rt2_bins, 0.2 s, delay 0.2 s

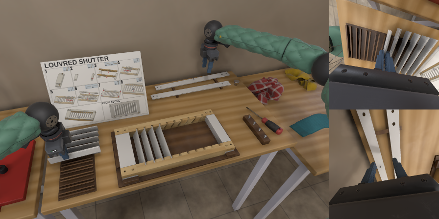R 996 -307 108, 0 0 -100, -100 -3 0, 47. L 657 413 79, 2 0 -100, 100 2 2, 5. Base. Camera 139 193 736, 68 -21 -70, -29 -96 1

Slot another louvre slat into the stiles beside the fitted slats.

0 129 128 127 128 128 128 147 126 95 128 130 118 156 255 128 128 128
